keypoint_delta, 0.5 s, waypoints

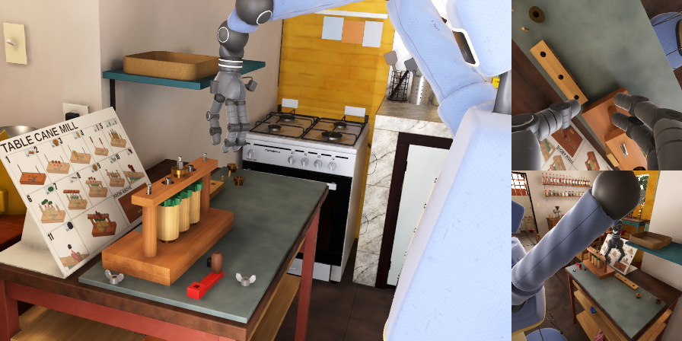R -59 359 1298, -4 100 -4, 57 -1 -82, 46, tips 0 -35 177, 15 33 178, -15 33 178. Base. Camera 573, 2 32 95, 100 -6 0

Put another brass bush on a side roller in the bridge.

R538582664492498507497502499t500500500i500500500m500500500 B500500500
